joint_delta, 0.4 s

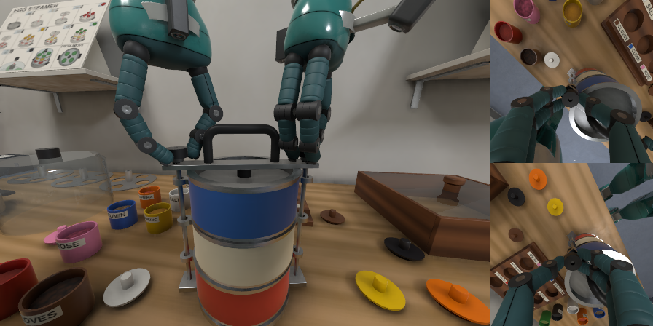R joints 102 42 -69 101 102 -95 -69, 407 -32 199, 0 0 -100, -87 49 0, 16, tips 0 -17 145, 12 17 146, -12 15 146. L joints 94 56 -61 115 -77 99 37, 376 120 200, -1 1 -100, 72 -70 -1, 16, tips 0 18 145, 12 -16 146, -12 -16 147. Torso joints 483. Base. Head 9 14. Camera 201 14 229, 96 14 -25, 15 -99 0

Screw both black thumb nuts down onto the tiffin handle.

R488492516498490486298505t500497500i500504500m500502500 L516511477504507481707507t500504500i500496500m500496500 B500500500 E500500
